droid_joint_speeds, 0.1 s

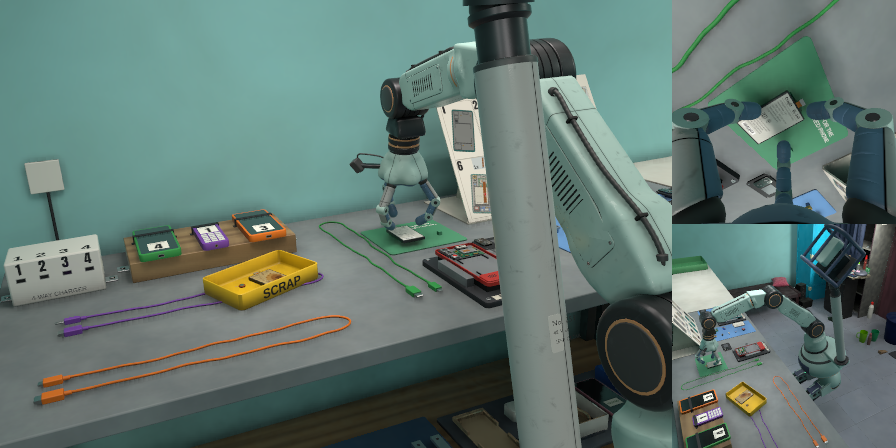R joints 1 27 64 0 67 60, 634 -6 36, 12 0 -99, 48 -87 6, 56, tips 0 -36 137, 31 18 137, -31 18 137. Torso joints 25. Base. Camera -443 540 440, 89 -33 -32, -37 -93 -6

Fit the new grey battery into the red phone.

[0.00, 0.03, 0.03, 0.00, -0.06, 0.00, 0.61, 0.000, 0.000, 0.000, 0.000, 0.000, 0.000, 0.000, 0.000, 0.000, 0.000, 0.000, 0.000, 0.00]
